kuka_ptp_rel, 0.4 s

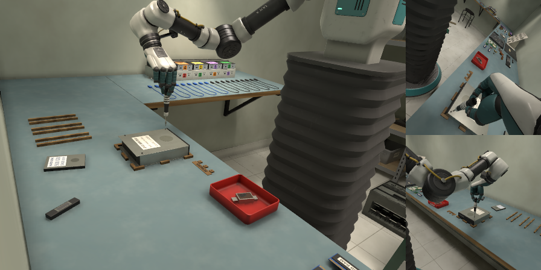R joints 22 41 87 79 -107 -76, 418 -371 974, -4 1 -100, 5 100 1, 5, tips 15 32 124, 16 60 125, 6 44 66, -10 40 59, -20 38 54. Torso joints 456. Base. Camera 968 363 1226, -65 -65 -40, -73 67 9

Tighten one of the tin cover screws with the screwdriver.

PTP_REL {A1 -0.10, A2 -0.24, A3 -0.50, A4 -0.42, A5 0.17, A6 -0.57}
GRIP(0.0)
